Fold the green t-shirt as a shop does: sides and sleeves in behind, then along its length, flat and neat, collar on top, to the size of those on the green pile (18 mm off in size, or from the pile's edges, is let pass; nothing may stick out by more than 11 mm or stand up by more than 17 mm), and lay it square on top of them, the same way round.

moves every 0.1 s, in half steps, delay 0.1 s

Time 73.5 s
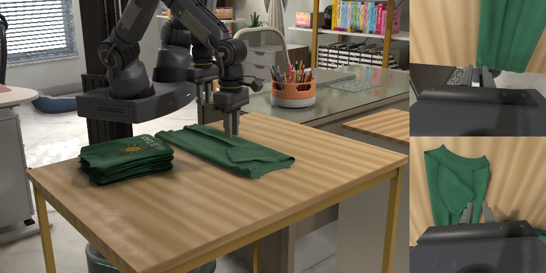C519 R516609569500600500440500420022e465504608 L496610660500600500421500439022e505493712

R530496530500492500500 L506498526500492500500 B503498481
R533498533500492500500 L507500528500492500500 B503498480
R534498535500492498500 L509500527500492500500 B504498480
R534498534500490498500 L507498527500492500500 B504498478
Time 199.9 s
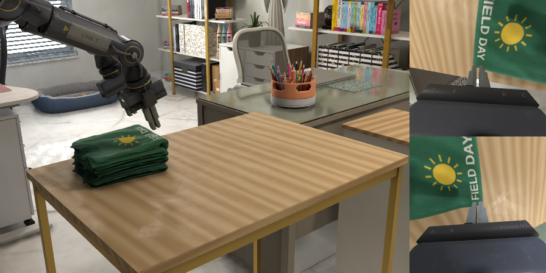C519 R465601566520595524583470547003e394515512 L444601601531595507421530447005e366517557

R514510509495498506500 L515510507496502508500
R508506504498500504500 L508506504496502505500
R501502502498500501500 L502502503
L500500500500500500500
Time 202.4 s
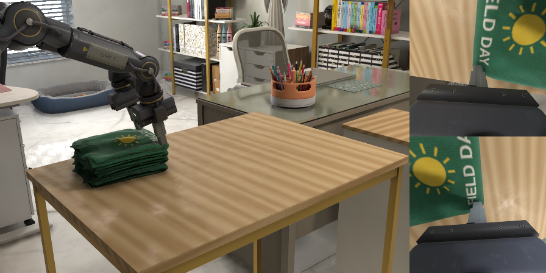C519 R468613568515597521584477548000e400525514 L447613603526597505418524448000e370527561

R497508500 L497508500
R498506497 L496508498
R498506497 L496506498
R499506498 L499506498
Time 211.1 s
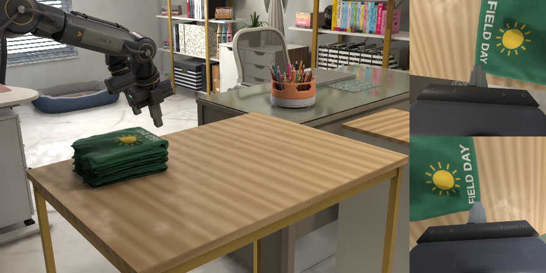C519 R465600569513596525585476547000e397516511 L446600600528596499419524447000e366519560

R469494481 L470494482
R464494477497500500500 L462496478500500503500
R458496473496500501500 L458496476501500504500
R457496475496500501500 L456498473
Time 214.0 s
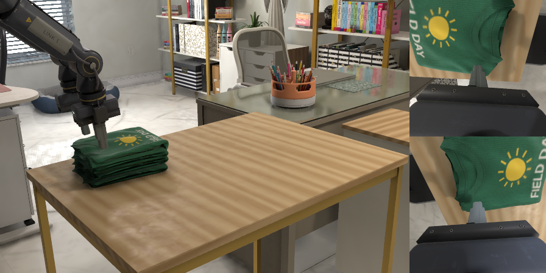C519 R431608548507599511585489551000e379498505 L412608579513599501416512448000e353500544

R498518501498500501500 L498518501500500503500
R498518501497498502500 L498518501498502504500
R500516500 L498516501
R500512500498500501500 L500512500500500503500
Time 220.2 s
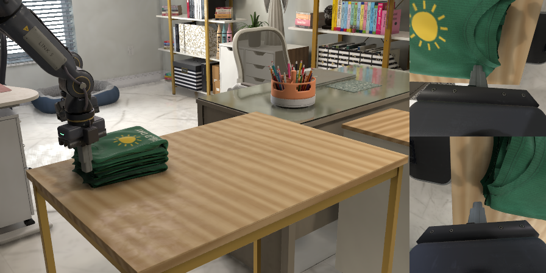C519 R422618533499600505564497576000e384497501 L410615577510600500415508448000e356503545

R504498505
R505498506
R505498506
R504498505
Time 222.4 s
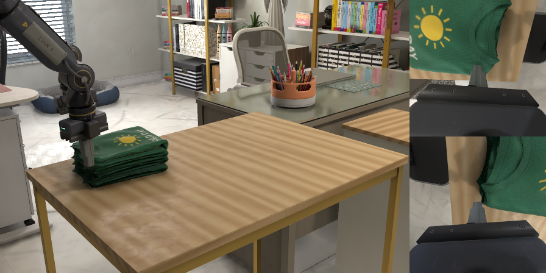C519 R423614534500600506567496574000e382495500 L410609577510600500415508448000e354501543

R503470510506514498500 L497482500501500494500
R506470518506514498500 L497484502502500493500
R511470522506514498500 L497484502502500493500
R510476520504512499500 L497486502
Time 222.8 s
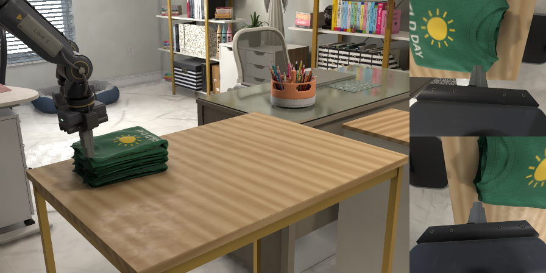C519 R424608536503600509573492568000e380493498 L410606578513599501415511448000e352498543

R506482515504508499500 L498490501500500497500
R503490510 L497496500
R500494503
hold
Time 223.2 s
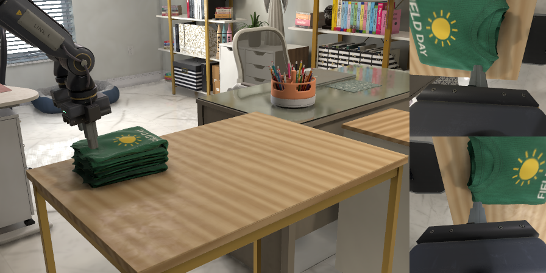C519 R426604540504599512577490563000e379492497 L410604578515599501416514448000e350497543

hold
R500500500500500500520 L504496502
R501500502502500499540 L509496506
R504500502 L517494513502500499500
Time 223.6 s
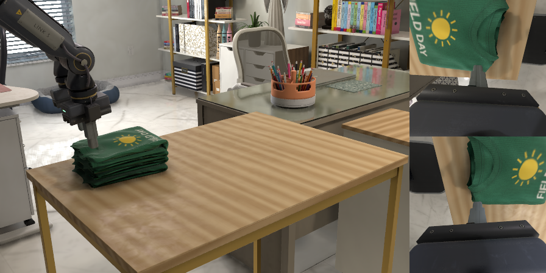C519 R426604540504599512577490563000e379492497 L410604578515599501416514448000e351497543

R504498502500498497540 L523494518
R505500504500496497540 L531494522
R506500505502496496540 L538494525500500497500
R509500506502496496540 L542494527e525526511
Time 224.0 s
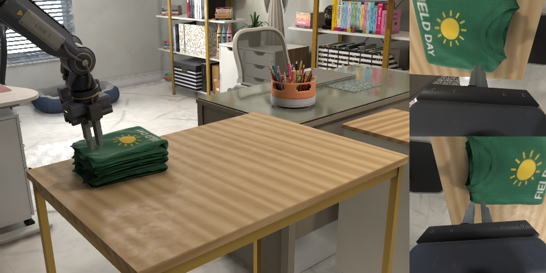C519 R427604541505599512576488564021e379492498 L415603582516599502416514448000e353499545

R509500506502494496540 L543494528502498496500
R509502506502494493540 L544494530
R509504506502494493540 L542496531
R506504505502494496500 L542498531502500499500
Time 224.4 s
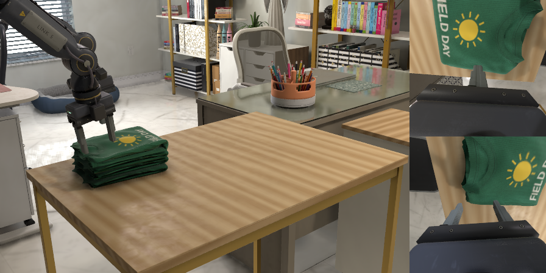C519 R430605542508599514573485566079e380493498 L424602588518598503416516448000e358505548

R508504504502494496500 L545500531
R508504504504494495500 L548504532
R505504504502494493500 L549506533
R504502502 L549506533
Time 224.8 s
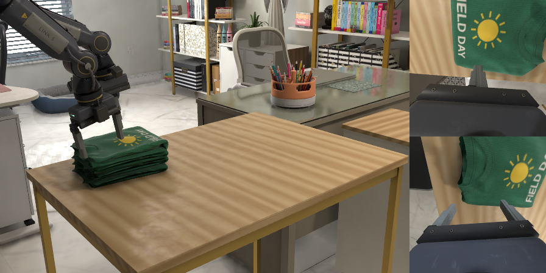C519 R432606543511598517569480570104e381494498 L436603595518598503416517448000e365516555

R501504502502496496500 L544508530
R501504502502496496500 L535510524
R500504500 L525512517
R497506500 L515512511
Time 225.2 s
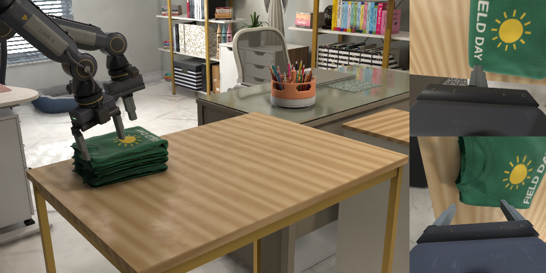C519 R433607544513597518566478571104e382494498 L444605601518598503416517448000e369526561

R499508498 L509516509
R500508500 L505518504
R500508500 L502518503
R498510501 L501514502
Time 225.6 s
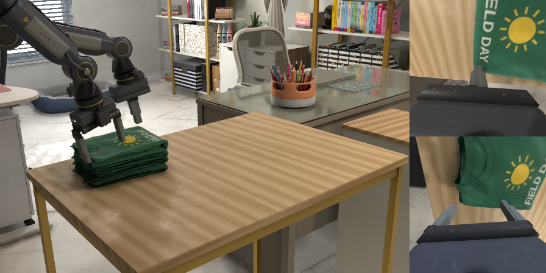C519 R433609544513597518566478571104e383495499 L446608603518598503416517448000e370529563

R500510500 L499514498e506516498
R500510500 L499514498e505516494
R499510498 L499514498e504514499
R497510500 L499512498
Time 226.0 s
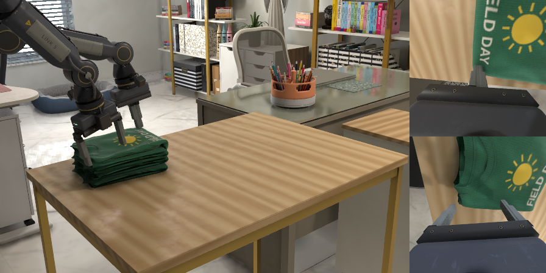C519 R433612544513597518566478571104e384496500 L447612603518598503416517448000e371532562

R498510501 L497512500
R498508501 L497510500
R499506498 L497508500
R499504498 L499508498
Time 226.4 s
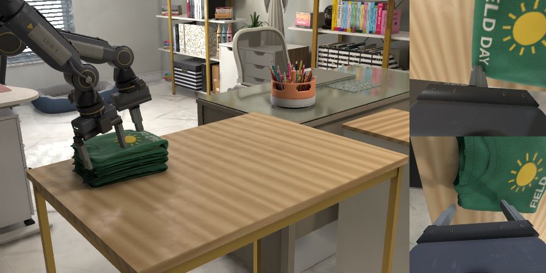C519 R433614544513597518566478571104e385497501 L447614603518598503416517448000e372533563

R499502498
hold
R497500500
hold
hold
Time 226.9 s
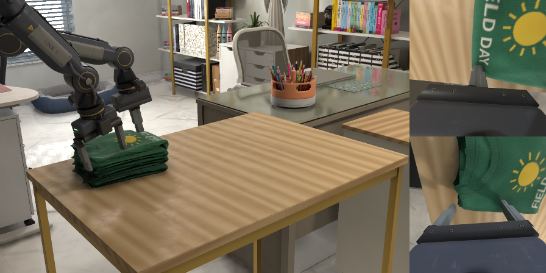C519 R433614544513597518566478571104e385498501 L447615603518598503416517448000e372534563

hold
R500498500
R500498503
R501498504
R499498506
R500498507
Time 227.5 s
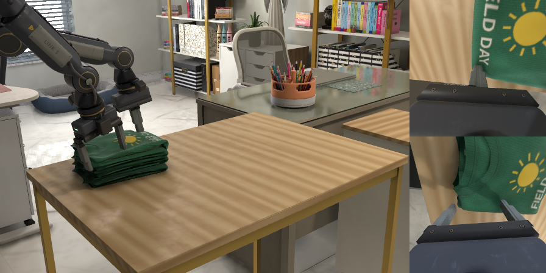C519 R433614545513597518566478571104e385498501 L447615603518598503416517448000e372534563

R500498507
R502500506e499506508
R504500505e499506508
R505498506e500506507
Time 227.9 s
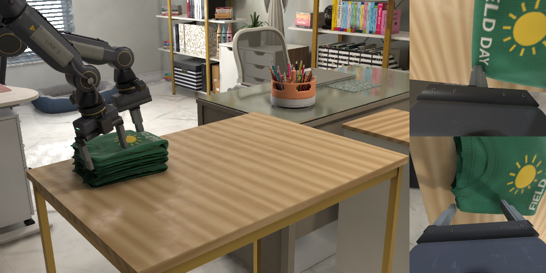C519 R433614546513597518566478571104e385499502 L447615603518598503416517448000e372534563

R505498506e504506505
R505498506e504506505
R505500506e504506505
R505498506e505506504
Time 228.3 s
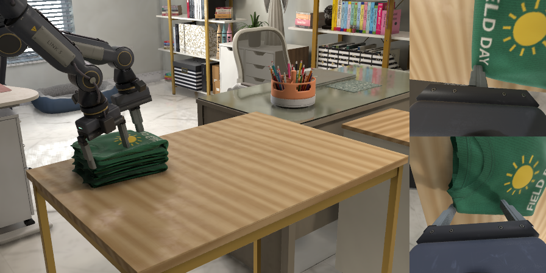C519 R435614548513597518566478571104e385500503 L447615603518598503416517448000e372534563

R504498505e505506504
R505498504e504504505
R504498502
hold
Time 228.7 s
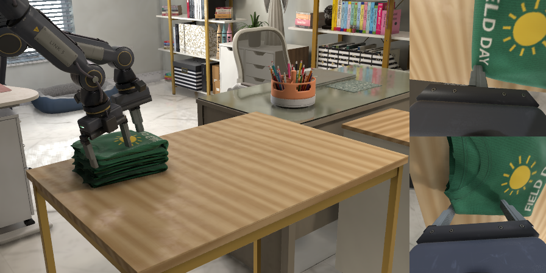C519 R436614549513598518566478571104e385500504 L447615603518598503416517448000e372534563

R498500501
hold
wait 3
R499496498
R498492497
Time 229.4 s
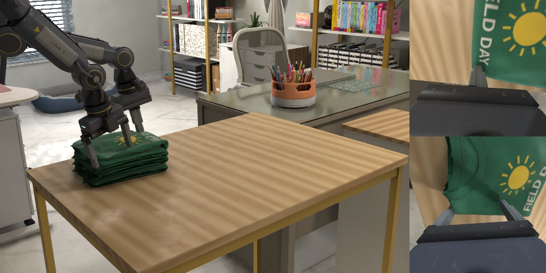C519 R436614549513597518566478572104e386500504 L447615603518598503416517448000e372534563

R495488494
R492484493
R492482493
R492482493
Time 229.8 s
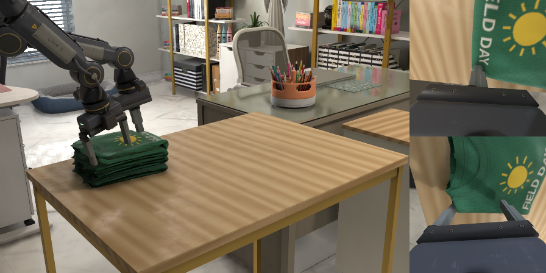C519 R435611548513597518566478571104e384498503 L447615603518598503416517448000e372534563

R495482494
R496482495500502503500
R498482497498504504500
R497480500498506504500
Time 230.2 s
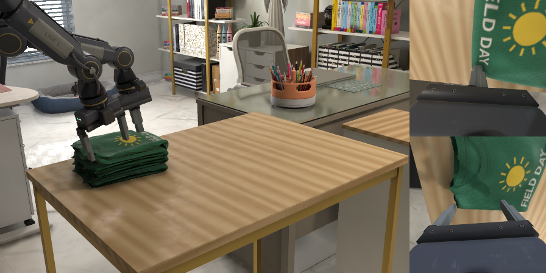C519 R434608547512598517568479571104e383496501 L447615603518598503416517448000e372534563

R497480500497506502500
R499482498497506502500
R499486498
R499490498500502503500
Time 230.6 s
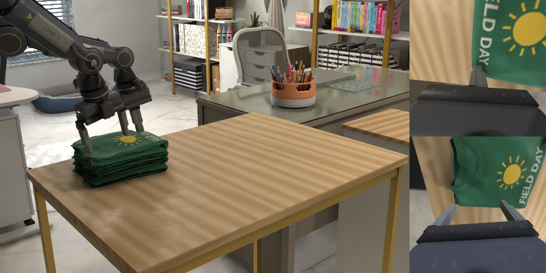C519 R434605547511598515571481568104e381496501 L447615603518598503416517448000e372534563

R497494500
hold
hold
R499498498
R499498498500502500485
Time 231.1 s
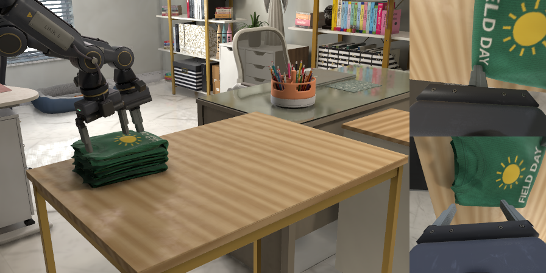C519 R434604547510598515571482568104e381495501 L447615603518598503416517448000e372534563

R498498497
R493500498500500500470
R490500493500500497500 L496500498
R485502489500502497467 L496498498
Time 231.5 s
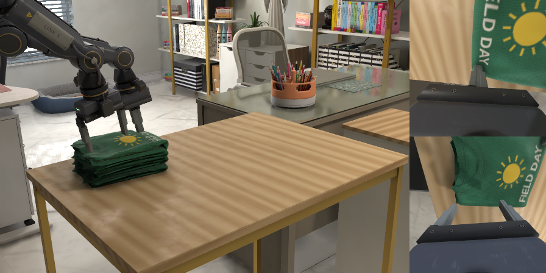C519 R434604547510598515572482567092e381495501 L447615603518598503416517448000e372534563

R479502485 L497494500
R477504485502504499481 L497492500
R477504485502504496500 L497490500
R475506483500504497484 L498488497
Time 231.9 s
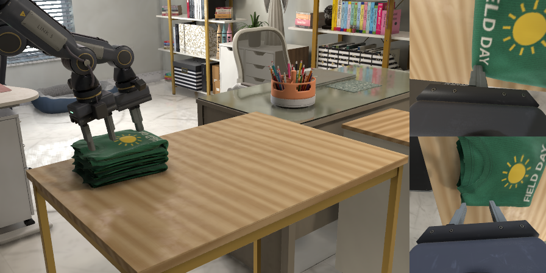C519 R430605544512598515573481566046e379493499 L447614603518598503416517448000e372533563

R478506484500504497500 L499488498
R482508486500504497500 L499488498
R485510489500504497500e488500507 L497488500
R486510491500504497500e489502508 L499488498499500498500
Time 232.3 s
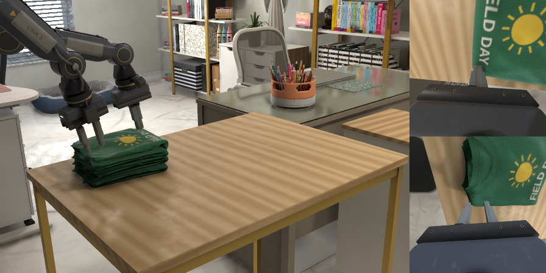C519 R426606541515598516574479564030e375491499 L447612603518598503416517448000e371532563

R488510494500502497500e493502508 L499490498
R494510495502504496500e500504507 L499490498499500498500
R498512497e503506508 L499490496499500498500
R497512500e506508508 L499490496
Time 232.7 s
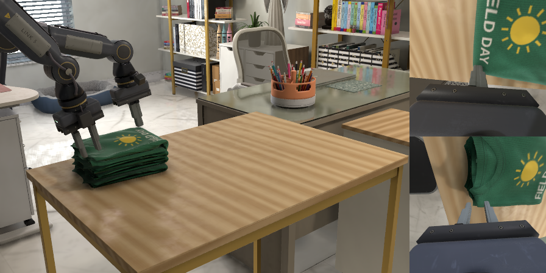C519 R424609540517597516575477562030e374491500 L447610603519598503417517448000e371531563

R498514501e510510510 L501490494499500498500
R499516498e511510509 L502490496
R499516498e511512509 L504492495497500500500
R500516500e513512511 L501494494497500500500
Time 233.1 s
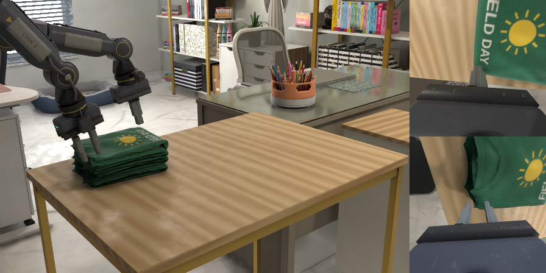C519 R424612540518597516575476561030e375493501 L448608602520598502417518448000e370530563

R501516502e513512511 L501494494499500498500
R500514500e511512509 L501492494
R500510500e508510507 L499494496499500498500
R500506500 L499496498
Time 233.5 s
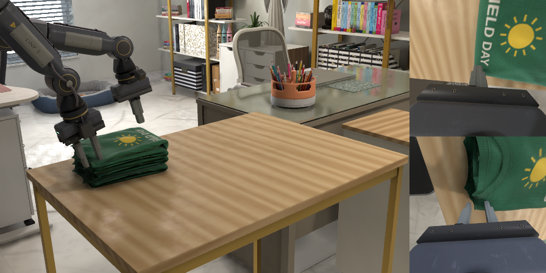C519 R425615540518597516575476561030e377495503 L448607601520598501417518447000e370530563

R498504501 L499498498
hold
hold
R499500498
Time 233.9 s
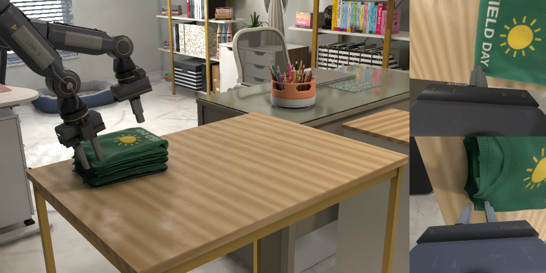C519 R425616541518597516575476561030e378495503 L449607601521598500417518447000e370530563

hold
R499500498500500500496
hold
R500500500500500500493
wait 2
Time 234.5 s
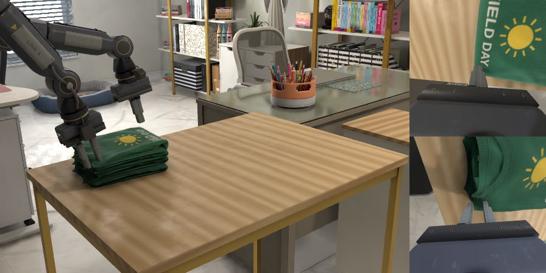C519 R425616541518597516575476561023e378495503 L449607601521598500417518447000e370530563

hold
R496502498498500501496
hold
R495500496500500500496
hold
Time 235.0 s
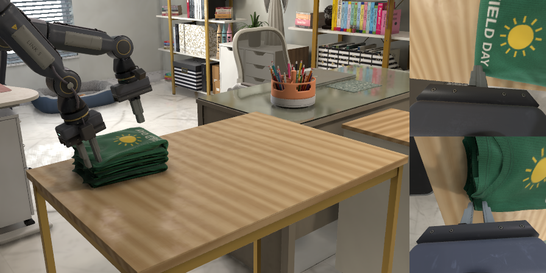C519 R425616541518597516575476561017e377495503 L449607601521598500417518447000e370530563

R495502496
hold
R495502496
hold
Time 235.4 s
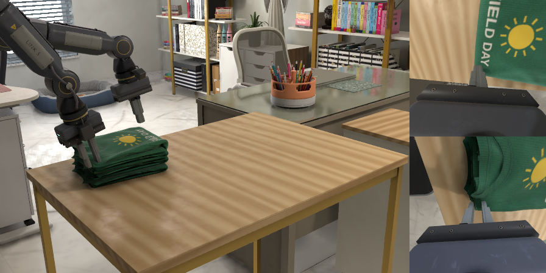C519 R424616540518597516575476561017e377495503 L449607601521598500417518447000e370530563

R495502496
hold
R495502496
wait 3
R496502495500500503496
hold
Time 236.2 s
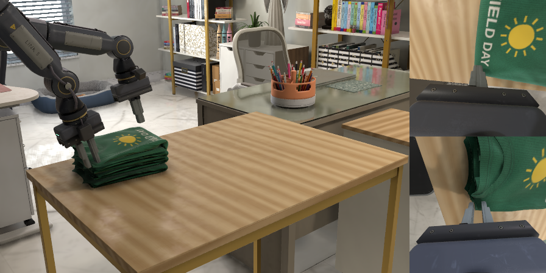C519 R424616540518597517575476561017e377495503 L449607601521598500417518447000e370530563

hold
R496502498
hold
R495502496
R494502495
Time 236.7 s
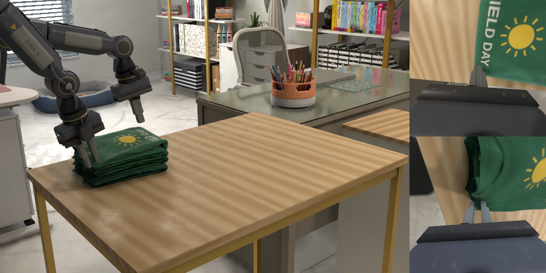C519 R424616540517597517575476561014e378495503 L449607601521598500417518447000e370530563

R494502495
R494502495
R492502493
R492502493
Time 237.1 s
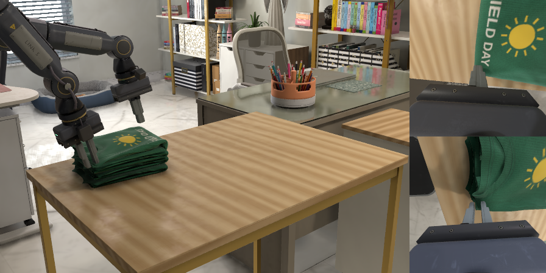C519 R424616540517597517575476561014e378495502 L449607601521598500417518447000e370530563

R492502493
R494502495
hold
R495500496
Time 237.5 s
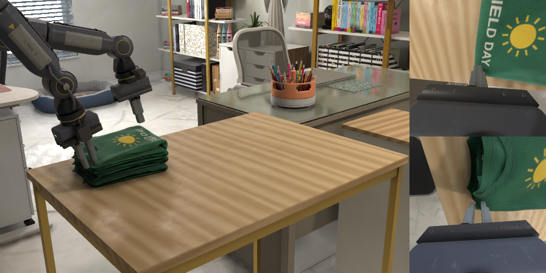C519 R423616539517597517575476561014e377494502 L449607601521598500417518447000e370530563

R495498496
R494496495
R495492496
R495486496
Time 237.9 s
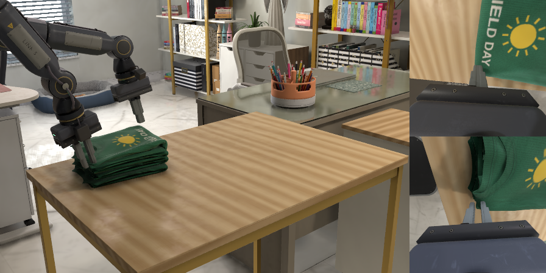C519 R422616539517597516575476561013e377494501 L449607601521598500417518447000e370530563

R498480497
R499476498
R500474500
R501472502
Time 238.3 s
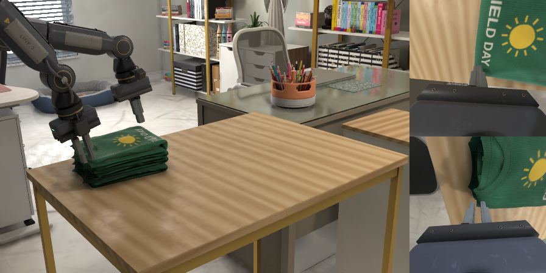C519 R422612538517597516575477561013e375492500 L449607601521598500417518447000e370530563

R505474504
R506478505
R506482505
R504488505
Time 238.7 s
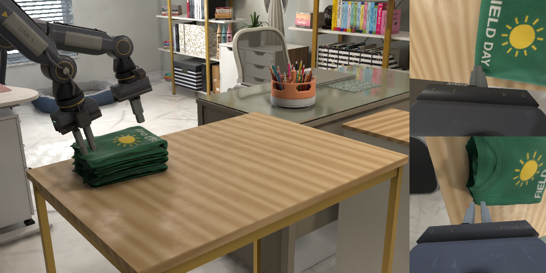C519 R424607539517597516576477561013e373490498 L449607601521598500417518447000e370530563

hold
hold
hold
R503496500 L499496498
R508494504 L499496496499500498500
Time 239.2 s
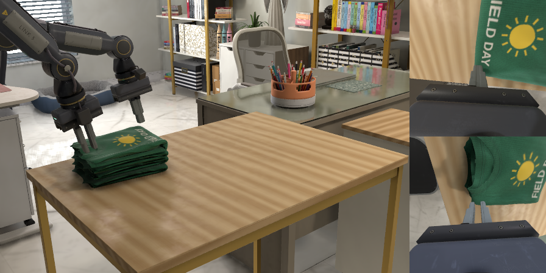C519 R424606540517597516576477561013e373490498 L449607601521598500417518447000e370530563

R516492508501502502500 L501494494496500498500
R521490512502502503487 L502492493496500498500
R526488516504502505500e518512507 L504492492496500498500
R530488518504502505500e520514510 L505490489495500496500
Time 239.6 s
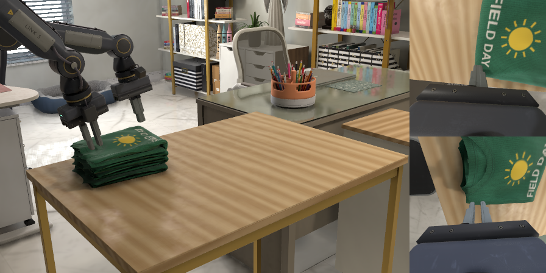C519 R429604543515597517577478560013e376491498 L450606600522598498417517447000e370530564

R533490521504504505500e524516510 L503492488495500496500
R535490521 L505492486495500496500
R535492521502502503500 L507494485495500496500
R535492521504502505500 L507494485495500496500
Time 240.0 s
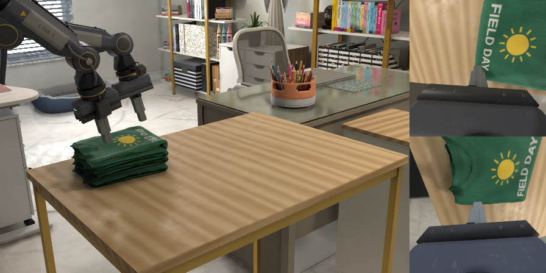C519 R436602547512597519579479558000e380494500 L451604598524597494418517446000e370529564

R534494522504504505500 L505496486496500498500
R538494525504504505500 L507496485493500498500
R539496526504504505500 L508498484493500498500
R542500527504504505500 L508498484495500496500
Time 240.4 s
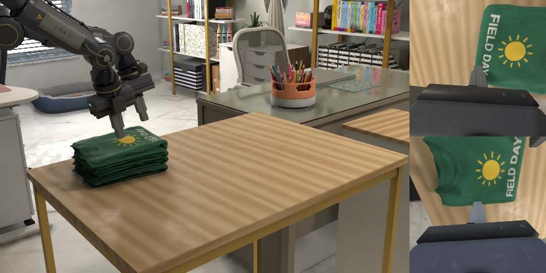C519 R444602552509597521581481556000e387499502 L453604595526596490418517445000e370530565

R546500529505504504500 L509500481494500495500
R551500532505504504500 L509498479492500496500
R552502534505504504500 L511500477492500496500
R554504533505504504500 L512502479494500495500
